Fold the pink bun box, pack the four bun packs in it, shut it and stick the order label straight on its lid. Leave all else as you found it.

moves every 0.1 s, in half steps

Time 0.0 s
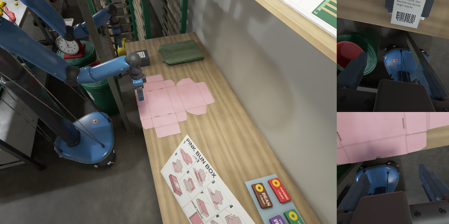C553 R458695427500600500525500403094e380653420 L408696555500600500525500403094e336660530

R500500500500500500460 L500500500500500500460
R483522510500502500460 L471514507504506496460
R457558528498504502460 L424538519511514489460
R438578538496504502500 L393550507515518489500
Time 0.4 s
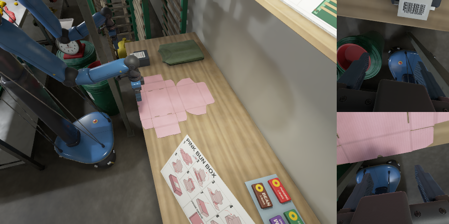C553 R454702430499600499524500403080e376656421 L401700557504600504520503402087e327663527

R430578541498506502460 L383546480517520494460
R426576539500508502460 L386536454517520496460
R428576537500508502460 L392528437517520496460
R430576539502512500463 L399520426515516495460
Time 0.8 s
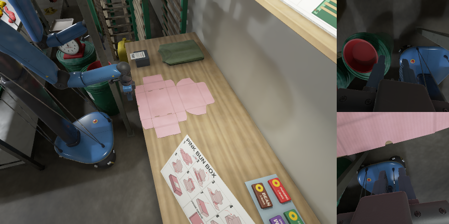C553 R436721441497600498518498402015e362661422 L373709547510598516504516401022e295665516

R431572543505518494500 L406512418513508493470
R448552535503516494500 L428510412505498486500
R476520516 L459512407496486478500
R496502504 L484516402489476473500
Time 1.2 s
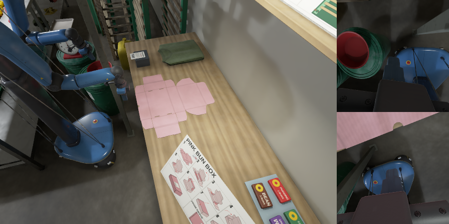C553 R427730446500600499509499400000e352664421 L359711527522595520512518402000e269658521

R502500500502500500500 L511524393477466474500
L526526396470462477500
L521516434479476486500
L508506477
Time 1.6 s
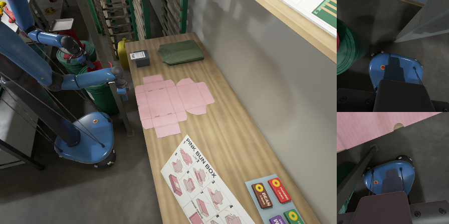C553 R428730446500600500509500400000e352664421 L363715510532594512532501405000e270657535

L502502496496498500500
hold
hold
hold
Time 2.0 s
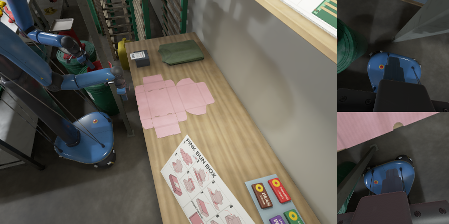C553 R427730446500600500509500400000e352664421 L363715510532594511533500406000e270657534

hold
hold
hold
hold
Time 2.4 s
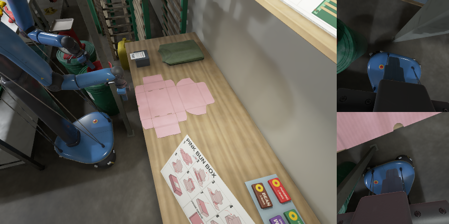C553 R427730446500600500509500400000e352664421 L363716510532594511533500406000e270657534

L500498500 B500499500
B502493501
B505484501
B508473502
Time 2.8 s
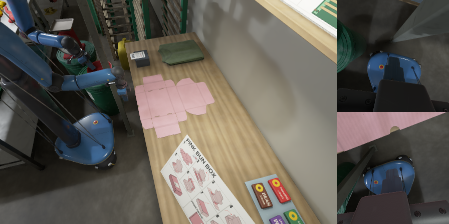C553 R429730443500600500509500400000e354664418 L365715507533594511533499406000e272657531

B511462503
L505500490 B514453503
B516447504
B517443505
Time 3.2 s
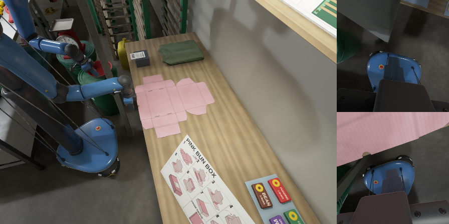C553 R442730424500600500510500401000e365664401 L377715487532594511534500406000e282657513

B517440505
B518439504
B518441504
B516444504
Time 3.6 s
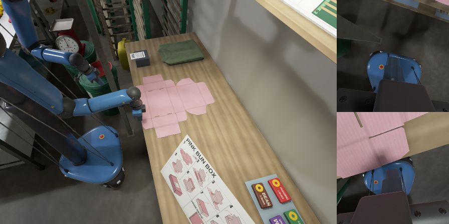C553 R455730405500600500511500401000e380664378 L389716467532594512535500406000e296657489

B515449504
B513456504
B510465503
B507475502
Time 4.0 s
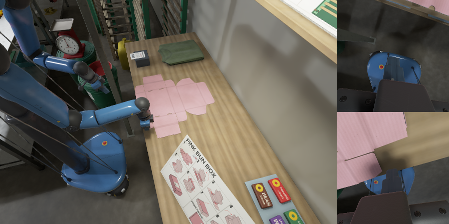C553 R468731387500600501513501401000e392664361 L401716448532594513536500407000e306657471

B504486501
B502495501
B505499502
B511498503
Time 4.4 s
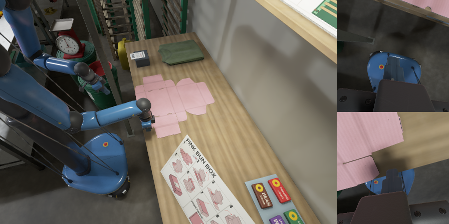C553 R469730386500600500513500401000e395664358 L402715447532594513537500407000e309657468

B517495505
B523493508
B528492509
B532491510
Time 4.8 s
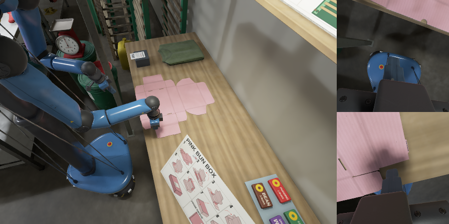C553 R482730390500600500516500401000e406664360 L413715449532594513539500408000e317657468

B535491512
B537491513
B538491513
B538490513
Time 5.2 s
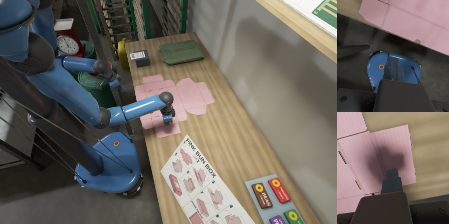C553 R499730397500600500520500402000e424664363 L428716453531594514543500410000e332657468

B538490512
B535491512
B532491511
B528492509
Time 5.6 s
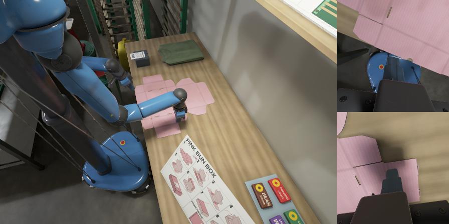C553 R513730402500600500523500403000e441664367 L441716456530594515546500411000e345657468

R496496501 B523494508
B517496506
B511497504
B505499502
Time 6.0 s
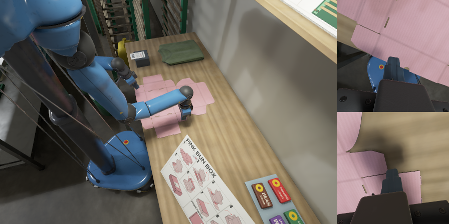C553 R521730406500600500524500403000e450664369 L448716459530594516547500412000e352657468

hold
hold
hold
hold
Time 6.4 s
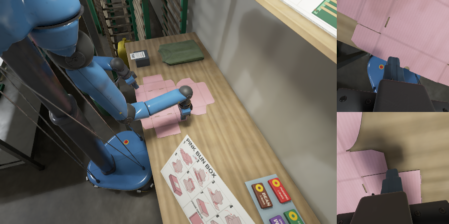C553 R521730406500600500525500403000e451664369 L447715459530594516547500412000e352657468

hold
R508532500 L550522505502502501500
R511562499 L596542511503504503500
R508564500 L613546518504506507500
